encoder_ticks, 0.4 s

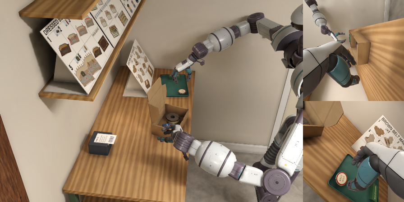R joints 60 81 -71 109 54 -43 31, 600 -492 959, 0 -11 -99, 99 15 -1, 58, tips 19 16 153, 30 93 155, 6 95 154. L joints 35 37 -29 95 -84 54 55, 715 114 967, 75 -43 -51, 47 88 -4, 40, tips 22 -28 153, 29 -88 154, 6 -88 154. Torso joints 562. Base. Camera 699 1495 2149, 5 -82 -57, -100 -5 0
2726,2969,1241,3288,2657,1558,2403,58,19,16,153,30,93,155,6,95,154,2442,2465,1714,3133,1090,2659,2676,40,22,-28,153,29,-88,154,6,-88,154,562,0,0,2048

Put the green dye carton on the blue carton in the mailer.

2762,2979,1203,3176,2725,1607,2289,57,19,15,153,29,93,155,6,95,154,2442,2465,1714,3133,1090,2659,2675,39,21,-28,153,29,-88,154,6,-88,154,562,0,0,2048
